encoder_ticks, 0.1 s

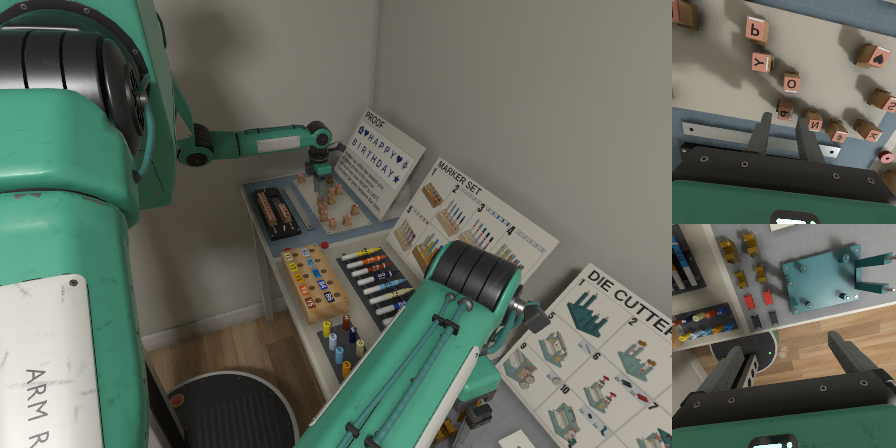R joints -4 60 -5 122 60 -98 31, 404 -424 267, 0 0 -100, 0 -100 0, 110. L joints 10 28 -5 81 28 -90 4, 520 446 60, 0 0 -100, 6 -100 0, 32. Torso joints 880. Base. Camera 187 -626 740, 28 76 -59, 94 -34 1
2006,2735,1986,3441,2732,933,2398,110,2157,2369,1992,2974,2370,1028,2093,32,880,0,0,2048

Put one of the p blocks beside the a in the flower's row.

2007,2735,1985,3441,2731,933,2398,110,2157,2362,1988,2955,2365,1047,2090,32,880,0,0,2048
